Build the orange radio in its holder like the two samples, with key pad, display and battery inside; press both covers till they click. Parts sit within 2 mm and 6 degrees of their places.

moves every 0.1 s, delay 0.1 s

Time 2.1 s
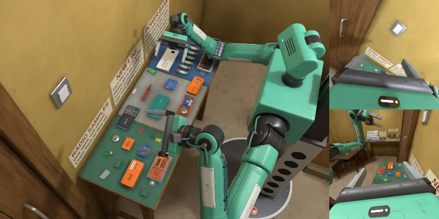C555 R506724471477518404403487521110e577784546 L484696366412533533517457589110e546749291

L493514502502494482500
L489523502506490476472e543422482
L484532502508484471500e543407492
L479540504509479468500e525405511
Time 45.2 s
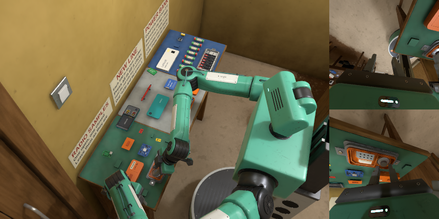C555 R489798376456589494510498401025e530753471 L479791329534592482539504592046e500691271

R488476530491513492500e510500524
R482481544491520490500e513501529
R479491551494524485500
R479501549498524480500
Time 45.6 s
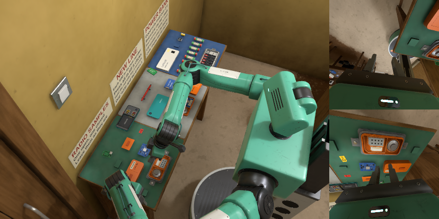C555 R482791392469595493482486403025e535753481 L479791329534592482539504592046e500691271

R484508537503518477500
R491511523505511477500
R497510510503506485500
R500508503501502494500
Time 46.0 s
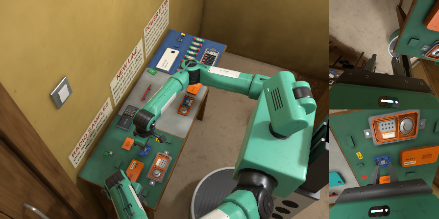C555 R477795404499600500461499408025e533753478 L478792329534592482539504592046e500691271

R502504501
R502500501501500500500
hold
hold
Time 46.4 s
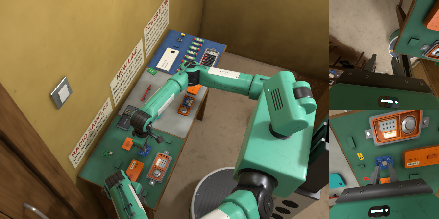C555 R477797404500600500460500408025e533753477 L479791329534592482539504592046e500691271

hold
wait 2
R501503500
R501508500
R501511500
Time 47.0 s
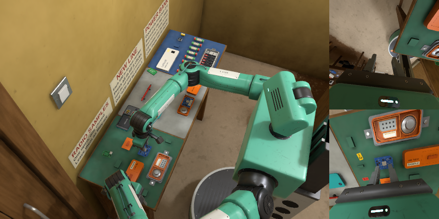C555 R477798404500600501460500408025e533754477 L479791329534592482539504592046e500691271

R501513501
R501514501
R501513500
R501509500
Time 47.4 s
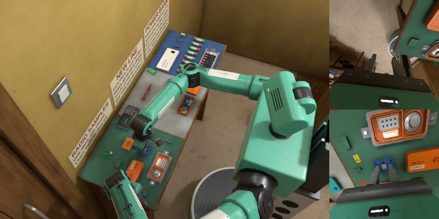C555 R477804404500600501460500408025e534757477 L479791329534592482539504592046e500691271

R501506500
hold
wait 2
R501501501
R501499501499500500486
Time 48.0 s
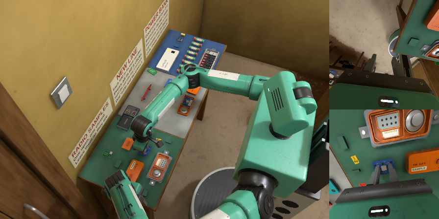C555 R476806404500600501460500408025e534757477 L479791329534592482539504592046e500691271

hold
hold
hold
hold
R502499500500500500496
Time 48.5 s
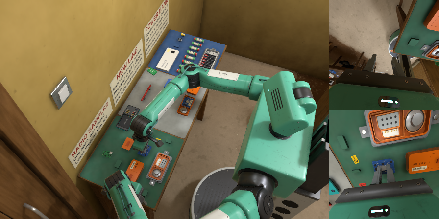C555 R477805404500600500460500408014e534757477 L479791329534592482539504592046e500691271

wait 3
R501495500
R501489500500501501500
R502482500499504503500
R503478500498508506500e502497506
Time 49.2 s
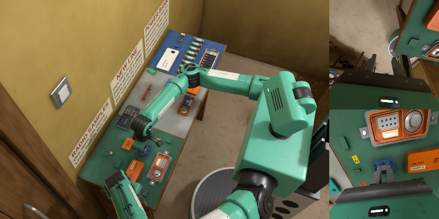C555 R477803404499600500459499409014e534756478 L479791329534592482539504592046e500691271

R505479498497517509500
R508484496495527510500
R509490494493535508500
R510496493492539505500
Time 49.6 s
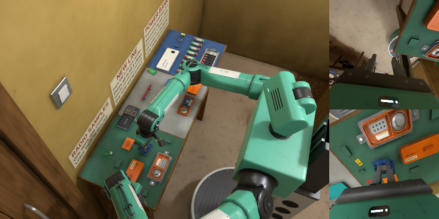C555 R479795402485599497434487426014e536757482 L479791329534592482539504592046e500691271

R510499493492541501500e503517497
R510500493492541498500
R510499493492541498500
R511499493493541498500
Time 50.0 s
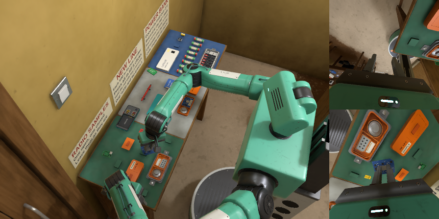C555 R482795399481598495404480479014e537763481 L479791329534592482539504592046e500691271

R511499493492541497500
R510499493492541497500e499504496
R511499493492541497500e499501497
R511499493492540497500e498498497
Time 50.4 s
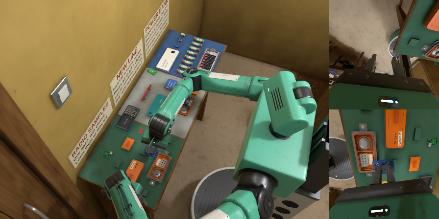C555 R486795396481598495410485540014e537766479 L479791329534592482539504592046e500691271

R511500493492540497500e498498497
R510499493493541497500e499501498
R510498493493541497500e498497498
R510499493493541497500e499501498
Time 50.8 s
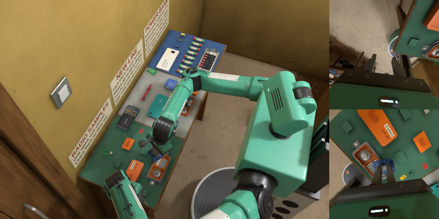C555 R491795392482598494449495586014e536765478 L479791329534592482539504592046e500691271

R510499493493541495500e497496497
R511500493495541493500e495492495
R510502494498539491500e493486493
R509505494500535489500e492485491
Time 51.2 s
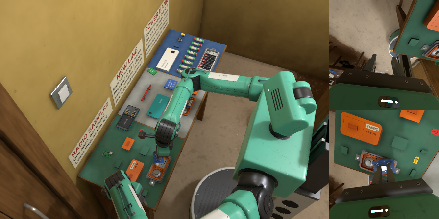C555 R495795389486599495507505600014e534762476 L479791329534592482539504592046e500691271

R506508496501525490500e493485493
R505510498502515492500e495493493
R503508500502507495500
R502507501
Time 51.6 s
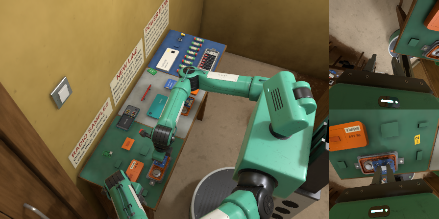C555 R497799387499600500539500592014e532758473 L479791329534592482539504592046e500691271

hold
hold
R501499500
hold
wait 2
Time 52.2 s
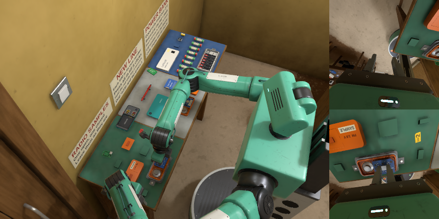C555 R497801387500600500540500592014e532759473 L479791329534592482539504592046e500691271

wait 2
R501502501
R502505501
R502506501
R502506501
R501504501
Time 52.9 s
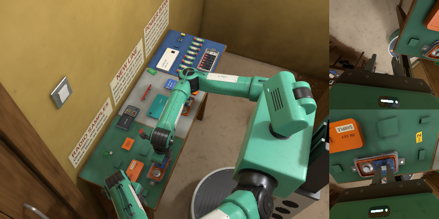C555 R497803388500600500540500592014e533760473 L479791329534592482539504592046e500691271

R501502500
R501502500
R502502500
R502502501
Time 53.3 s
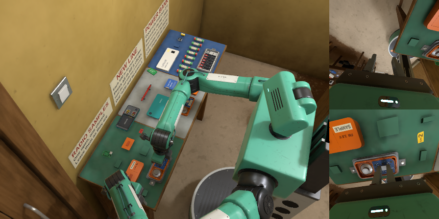C555 R497804387500600500540500592014e533761473 L479791329534592482539504592046e500691271

R501503501
hold
hold
hold
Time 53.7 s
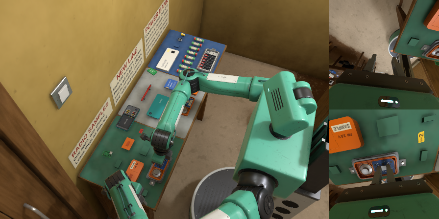C555 R497805388499600501539500592014e533761473 L479791329534592482539504592046e500691271

R501502501500500500510
R501502501500500500507
hold
hold
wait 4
